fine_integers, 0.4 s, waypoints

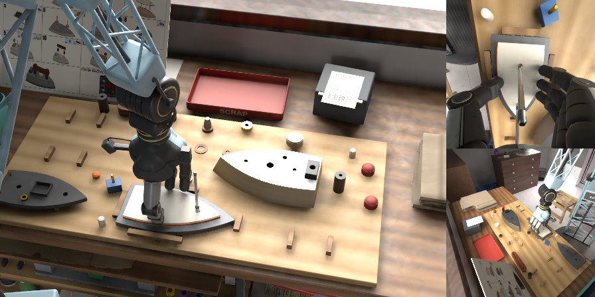R 504 -263 57, 2 -2 -100, 96 -28 2, 65, tips 0 -46 175, 30 42 177, 0 43 177, -30 45 178. Base. Camera -401 -324 1088, 71 -5 -71, -8 -100 -2
50371,-26291,5672,24960,18633,47,6490,0,-4570,17529,3034,4200,17697,0,4250,17738,-3034,4455,17813,0,0,0

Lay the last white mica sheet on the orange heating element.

50394,-26292,5501,24985,18614,-39,7817,0,-5316,17615,3034,4975,17848,0,4794,17777,-3034,4830,17839,11,0,1
